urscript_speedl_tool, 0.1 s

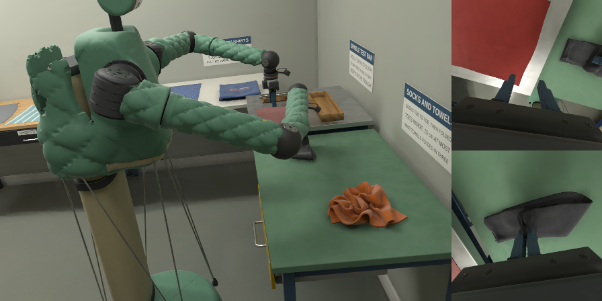R 252 738 1627, -1 100 0, 4 0 -100, 5. L 163 631 1836, 1 100 0, 9 0 -100, 47. Base. Camera 1617, -5 43 90, 99 11 0

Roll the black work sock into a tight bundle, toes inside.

speedl(in_tool([0.012, -0.015, 0.060, 0.00, 0.00, 0.00]), a=5) # right
rq_move(208) # right
speedl(in_tool([0.000, 0.000, 0.000, 0.00, 0.00, 0.00]), a=5) # left
rq_move(147) # left
set_base([0.000, 0.000, 0.00])
